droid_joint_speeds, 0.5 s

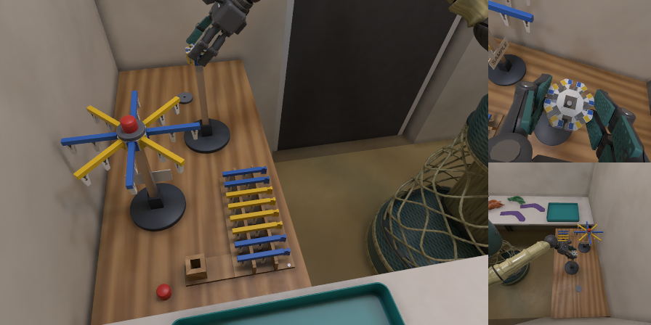R joints 138 55 43 100 78 53 59, 877 -445 1038, 66 -14 -74, -21 -98 -1, 57. Torso joints 506. Base. Camera 1056 314 1497, -24 -60 -76, -93 37 0

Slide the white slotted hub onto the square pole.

[-0.02, 0.01, -0.01, 0.01, -0.04, -0.02, 0.03, 0.57, 0.000, 0.000, 0.000, 0.000]
